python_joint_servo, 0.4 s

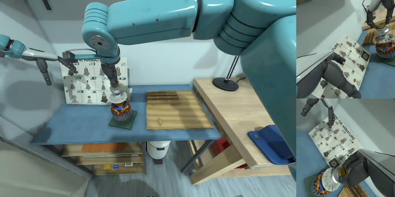R joints 133 3 -107 83 88 -70 78, 556 53 1074, 0 1 -100, 100 7 0, 25, tips 11 25 124, 21 64 124, 4 66 125. L joints 104 34 -63 39 102 -83 -39, 666 290 1067, -5 -14 -99, -68 73 -7, 96, tips 15 12 123, 21 -106 124, 4 -106 125. Torso joints 241. Base. Head -12 42. Camera 177 -17 1301, 73 -15 -67, -21 -98 0
right.servo_j([2.325, 0.053, -1.866, 1.447, 1.540, -1.215, 1.354])
right.gripper.move(0.025)
right.move_thumb(0.011, 0.025, 0.124)
right.move_index(0.021, 0.064, 0.124)
right.move_middle(0.004, 0.066, 0.125)
left.servo_j([1.815, 0.588, -1.108, 0.677, 1.774, -1.457, -0.672])
left.gripper.move(0.096)
left.move_thumb(0.015, 0.012, 0.123)
left.move_index(0.021, -0.106, 0.124)
left.move_middle(0.004, -0.106, 0.125)
torso.move(0.241)
base.move(0.000, 0.000, 0.000)
head.move(-0.209, 0.734)

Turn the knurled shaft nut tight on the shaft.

right.servo_j([2.288, -0.057, -1.823, 1.318, 1.512, -1.464, 1.617])
right.gripper.move(0.010)
right.move_thumb(0.020, 0.057, 0.112)
right.move_index(0.020, 0.049, 0.119)
right.move_middle(0.005, 0.053, 0.120)
left.servo_j([1.815, 0.587, -1.108, 0.678, 1.773, -1.456, -0.671])
